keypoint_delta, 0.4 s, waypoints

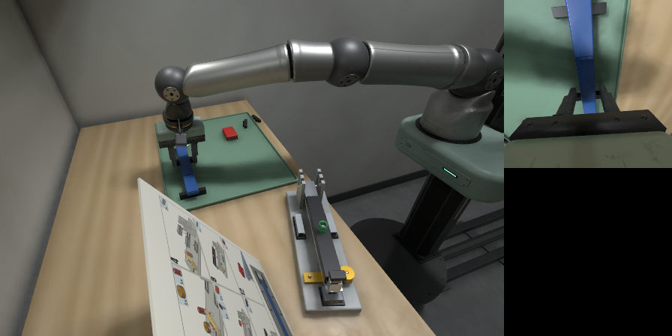R -193 435 592, -11 98 14, -94 -5 -34, 44. Camera 469, -2 62 78, 100 2 0

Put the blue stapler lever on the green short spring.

R500494500477499492523501508
